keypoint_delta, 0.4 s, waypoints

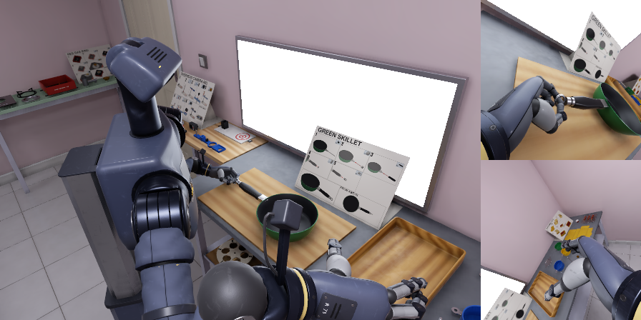R 157 379 316, 50 38 78, 80 12 -58, 96, tips 15 -12 123, 21 106 124, 4 106 125, -13 107 122, -28 104 102. L -84 891 1240, 57 35 -74, -76 -10 -64, 0, tips 18 -40 105, 19 -50 107, 7 -44 68, -10 -40 60, -21 -39 55. Camera 949, -4 53 85, 100 7 0

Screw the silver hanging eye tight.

R500500500500500500499500499 L478482455554562608553527607t501489494i502511492m500500495r500498496l500499497
